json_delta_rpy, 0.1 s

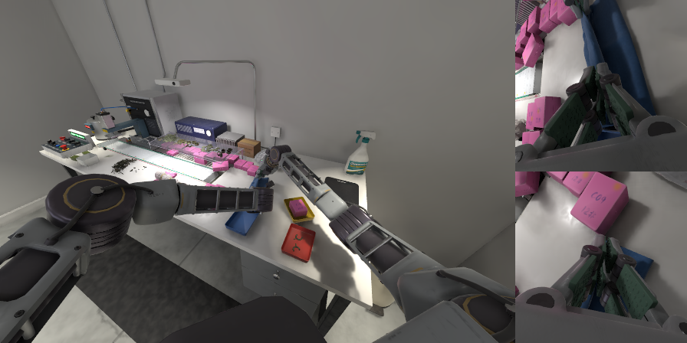R 830 -288 808, 56 23 -80, -31 -83 -46, 2. L 667 -203 815, 78 -11 -62, -48 -75 -46, 2. Camera 99 -26 1352, 78 -27 -56, -33 -95 0

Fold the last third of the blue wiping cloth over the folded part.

{"right": {"position": {"x": -1.0, "y": -2.0, "z": -2.8}, "rotation": {"roll": 0.7, "pitch": 0.1, "yaw": 0.2}, "grip": 0.09}, "left": {"position": {"x": -2.5, "y": -3.1, "z": -3.9}, "rotation": {"roll": 0.2, "pitch": -0.1, "yaw": -0.1}, "grip": 0.11}}
